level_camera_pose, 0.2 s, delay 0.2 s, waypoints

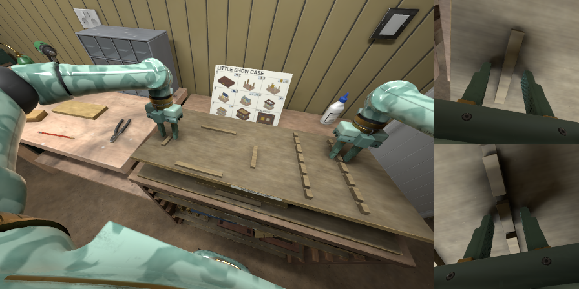R 431 416 295, -5 99 -16, 96 0 -28, 36. L -181 397 383, -3 99 -16, 96 -1 -28, 42. Base. Head 17 50. Camera 524, 0 77 64, 100 0 0
R608604324495599484596500472036 L455599346497599484596499472042 B500500500 E500500

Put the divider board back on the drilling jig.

R607589321499600493596499472082 L454584343500600493596498471082 B500499500 E503499
